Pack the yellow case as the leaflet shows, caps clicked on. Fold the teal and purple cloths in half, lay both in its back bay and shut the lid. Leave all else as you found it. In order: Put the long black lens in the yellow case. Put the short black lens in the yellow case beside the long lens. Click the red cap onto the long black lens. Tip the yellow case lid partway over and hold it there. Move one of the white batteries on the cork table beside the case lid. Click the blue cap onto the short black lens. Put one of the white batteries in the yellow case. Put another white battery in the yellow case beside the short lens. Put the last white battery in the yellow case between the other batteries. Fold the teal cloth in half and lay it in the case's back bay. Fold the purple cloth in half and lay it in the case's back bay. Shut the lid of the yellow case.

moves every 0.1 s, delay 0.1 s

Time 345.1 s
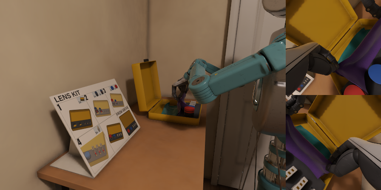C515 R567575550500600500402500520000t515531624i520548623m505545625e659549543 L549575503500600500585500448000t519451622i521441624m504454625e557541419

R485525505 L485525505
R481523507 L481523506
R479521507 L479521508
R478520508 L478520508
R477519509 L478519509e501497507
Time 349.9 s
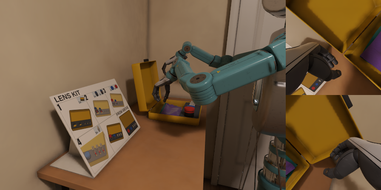C515 R545540569501597526405492532040t515519625i521574626m504574625e634524542 L521568484500600500586500449018t515470624i521437625m504436625e548535400

R497480513508505499500
R499492508505503499500
hold
R500500500
hold
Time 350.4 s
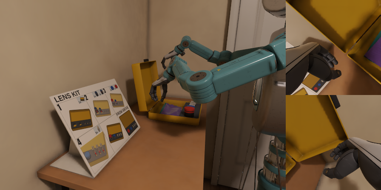C515 R544532574504593536407490536040t515519625i521574626m504574625e631516541 L519567482500600500586500449018t515470624i521437625m504436625e547533398

L500499500
R500496499e501496500 L500495500e503501501
R500488499e500489496 L500488500e507499503
R501479500500500501500e499483492 L501481500e510494504
R501475499e499478490 L501475500500500501500e511489505
R500473500e499474490 L500473500e510486505
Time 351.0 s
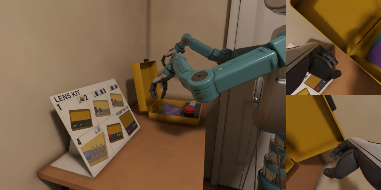C515 R544527574503593536407489536040t515519625i521574626m504574625e631512540 L519562483500600500586500449018t515470624i521437625m504436625e549532399

R500477500e499475491 L500477500e509485504
R500479500e499476492 L500479500500500500500e508484503
R500480500e500476493 L500480500e508484503
R500480500e500476493 L500481500e507483503
R500481500e500476493 L500481500e507483503
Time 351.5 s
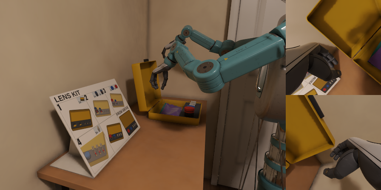C515 R544513574503593535407489536040t515519625i521574626m504574625e631496534 L519548482500600500586500449018t515470624i521437625m504436625e555522402

R499480500e499476493 L500479501e508483504
R499480500e499476492 L500480500e508485504
R499482500e499477492 L500483500e509486504
R500488501e500481493 L499487500e510488504
Re499490495 Le509496504
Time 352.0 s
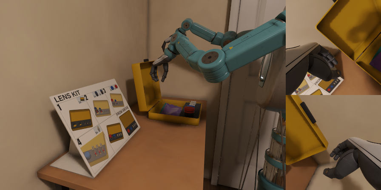C515 R544504574503593535407489536040t515519625i521574626m504574625e630486531 L519539483500600500586500449018t515470624i521437625m504436625e559515403

hold
R500501500500500499500
L499498501500500500500
R500498500
L501499500
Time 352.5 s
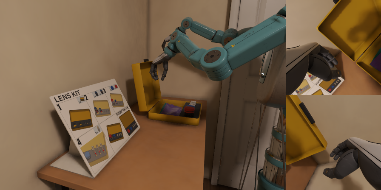C515 R544503574504593535407490536040t515519625i521574626m504574625e630483530 L518538483500600500586500448018t515470624i521437625m504436625e561514404

B502506500
B505517500
B509530501
B513541501
B515549501
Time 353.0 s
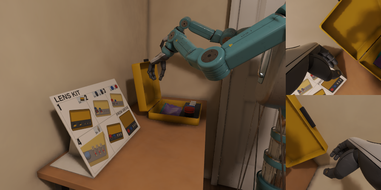C515 R539502570503594535407490536040t515519625i521574626m504574625e624483526 L513537478499600500586500449018t515470624i521437625m504436625e555514400

B516555501
B517556501
B517554500
B515548500
B512539501
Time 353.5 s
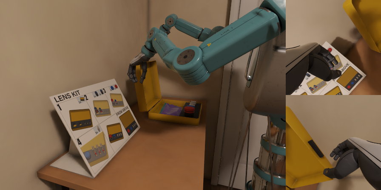C515 R513502550503593536407490536040t515519625i521574626m504574625e599483506 L488538458500600500586500449018t515470624i521437625m504436625e530514381

B509528501
B505516500
hold
hold
hold
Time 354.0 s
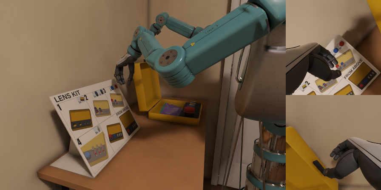C515 R501502541504593536407490536040t515519625i521574626m504574625e588483498 L476538450500600500586500449018t515470624i521437625m504436625e519514372

hold
hold
hold
hold
R501506503
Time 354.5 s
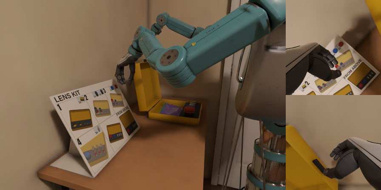C515 R502502541503593535407490536040t515519625i521574626m504574625e588483498 L477538450500600500586500449018t515470624i521437625m504436625e519514372

R500513505
R500517507
R500516507
R501517507
R500517506
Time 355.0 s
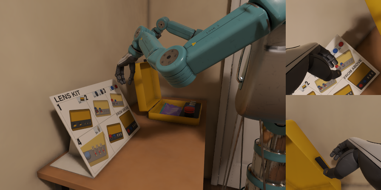C515 R502509544503593535407490536040t515519625i521574626m504574625e589485498 L477537450500600500586500449018t515470624i521437625m504436625e519514372

R500516506
R500514505
R500508504
hold
R500500500
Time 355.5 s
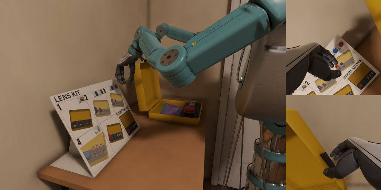C515 R502516547504593535407490536040t515519625i521574626m504574625e589487498 L477537450500600500586500449018t515470624i521437625m504436625e519514372

Rt500505500i500497500m500497500
Rt500507500i500494500m500495500
Rm500495500
Rt500501500i500494500m500495500
Ri500494500m500495500
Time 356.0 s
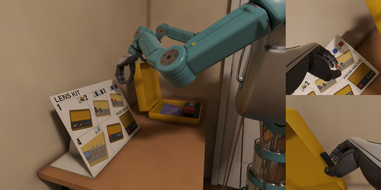C515 R502516547503593535407490536029t515524625i521568626m504568625e589487498 L477537450500600500586500449018t515470624i521437625m504436625e519514372

Ri500494500m500495500
Ri500494500m500495500
Ri500494500m500495500
Ri500494500m500495500
Ri500494500m500495500
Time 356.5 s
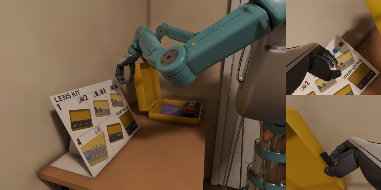C515 R502516547503593535407490536022t515523625i521559626m504561625e589487498 L477537450500600500586500449018t515470624i521437625m504436625e519514372

Ri500493500m500495500
Ri500498500m500494500
Rt500509498i499494497m500498498
Rt502521494i499488494m500496497
Rt503530490i498482491m501492495
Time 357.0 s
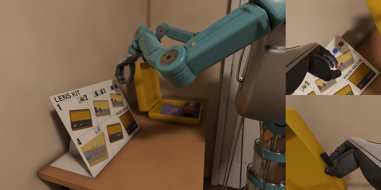C515 R502516547503593535407490536014t514526624i521554626m504557625e589487498 L477537450500600500586500449018t515470624i521437625m504436625e519514372

Rt504528490i498481491
Rt503529490i495480491m501490496
Rm500492496
hold
Rt504529489
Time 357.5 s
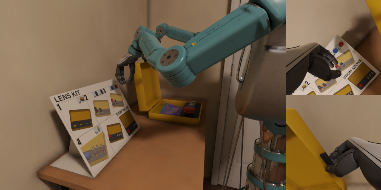C515 R502516547504594535407490536010t514529624i522553626m504555625e589487498 L477537450500600500586500449018t515470624i521437625m504436625e519514372

hold
R501500500
R510498496501500503500
R522497492502500506500
R533496488503499507500
R540497485503499508500
R543499484503500508500
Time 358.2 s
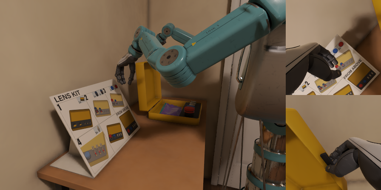C515 R510515544498593538408483536010t514529624i522553626m504555624e598500503 L477537450500600500586500449018t515470624i521437625m504436625e519514372

R544502484503500508500
R544505484503500508500t506528489i497480490m500493497
R544508484503500509500
R543511484503500508500t505526490i497478490m500491497
R542514484503500508500
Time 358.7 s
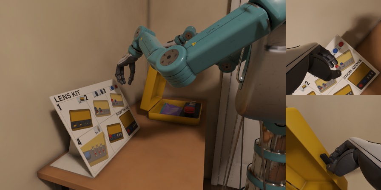C515 R532515535483589543412466534003t515534623i522551625m504552623e622521505 L477537450500600500586500449018t515470624i521437625m504436625e519514372

R541517485503500508500t505527489i497480490
R541519485503500507500i498480490m501494497
R539522485503500507500e559515485
R538524486503500508500
R537527487503500508500
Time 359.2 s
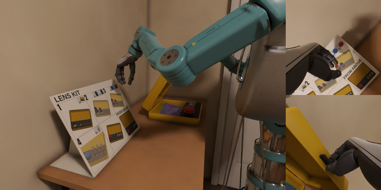C515 R556524526468581549420449531002t515532624i521549625m504550623e658533496 L477537450500600500586500449018t515470624i521437625m504436625e519514372

R535529487504501508500
R533532488504501507500
R532533489503500507500t504530487i498481490m500496498
R530535490503500508500
R527537490503501508500
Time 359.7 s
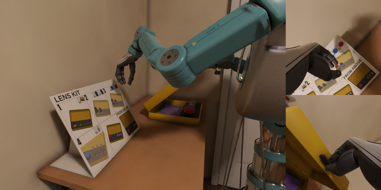C515 R572538520456573553428436528002t516531624i521548625m504548623e681535479 L477537450500600500586500449018t515470624i521437625m504436625e519514372

R526540490503501507500
R524541491503500507500t502530487i498483491m501499499
R521543492503500507500
R519545493503501506500
R517546494503501506500e470504461
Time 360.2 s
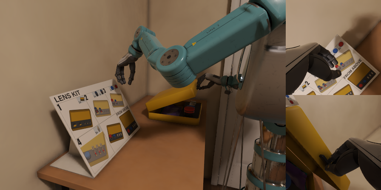C515 R586560515444560557441423523003t516530625i520547624m505548622e680537435 L477537450500600500586500449018t515470624i521437625m504436625e519514372

R514546495503501507500e478505485
R511545496503501507500t501532487i499484492m500500501e484507502
R509542497503501506500e487508512
R506534499502501504500m500497498e491507515
R503525499501500502500e495506515
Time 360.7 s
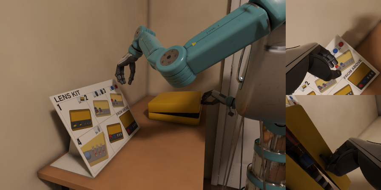C515 R592582512436547561454413518004t517529625i521548625m505548623e670541435 L477537450500600500586500449018t515470624i521437625m504436625e519514372

R501519500500500501500e498504514
R501519500500500500500e498504514
R501512500e499502509
R499511501t502530487i498480490e499501504
Re499501502
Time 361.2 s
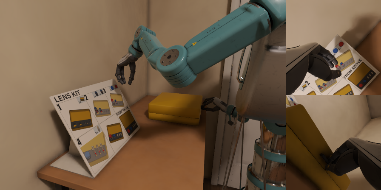C515 R593588512434541562458410515004t517532624i521551626m505550623e670542440 L477537450500600500586500449018t515470624i521437625m504436625e519514372

hold
hold
R498507502
R498506502t501523492i498482492m500494498
R498505502t500509497i499493497m500498499
Rt499500500i499500500m500501500
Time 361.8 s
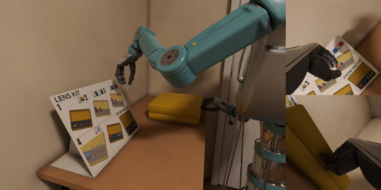C515 R593588512434542562458411515004t517532624i521552626m505551623e670542440 L477537450500600500586500449018t515470624i521437625m504436625e519514372

Rt499499500i499501500m500502500
Rt500498500i500501500m500502500
Rt500497500i500502500m500502500
Rt500495500i500508501m500506500
Rt500497500i500512500m500508501
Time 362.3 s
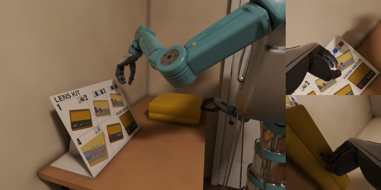C515 R594588511434543562457411516009t516530624i521555627m505554624e671542440 L477537450500600500586500449018t515470624i521437625m504436625e519514372

Rt499500500i500515499m500507501
Rt499502500i500511498
R497500502m499502500
R503494496t500502500i501508500
R510489489t500501500i501507501
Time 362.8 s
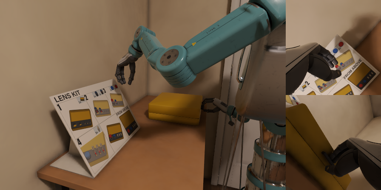C515 R594589511435544562456412516019t515529624i521564623m504562625e671542439 L477537450500600500586500449018t515470624i521437625m504436625e519514372

R515488485i501502502e519490486
R516488485t500495500i500501502m500506501e522489490
R511486491t500490500i500505501m500511500e521490495
R504482497t500485500i500510500m500515500e518491499
R500474499e520489501
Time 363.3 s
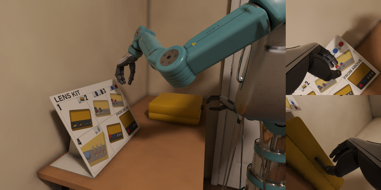C515 R600583505435544562456412517029t515525624i521571625m504568625e680537435 L477537450500600500586500449018t515470624i521437625m504436625e519514372

R500465500e522487499
R500461500e519487494
R500461499500500501500e515488492
R500469500
R500479500
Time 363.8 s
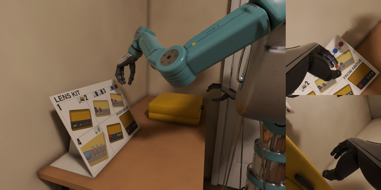C515 R600565505435544562456412517050t515514624i522579625m504579625e690531432 L477537450500600500586500449018t515470624i521437625m504436625e519514372

R500489500
R500496500
hold
hold
hold
